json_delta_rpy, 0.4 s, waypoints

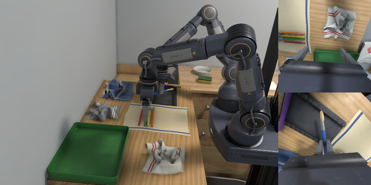R 445 -177 66, 0 0 -100, -61 79 0, 12. L 486 224 174, 0 0 -100, 0 100 0, 110. Base. Camera 418 1105 706, 10 -88 -46, -99 -13 2

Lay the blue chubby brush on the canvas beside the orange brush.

{"right": {"position": {"x": 19.7, "y": 93.8, "z": -0.9}, "rotation": {"roll": 0.1, "pitch": -0.2, "yaw": 27.2}, "grip": 0.09}, "left": {"position": {"x": 0.0, "y": 0.2, "z": 0.0}, "rotation": {"roll": 0.0, "pitch": -0.1, "yaw": 0.0}}, "base": {"forward": 0.0, "left": 0.1, "turn_left": 0.0}}
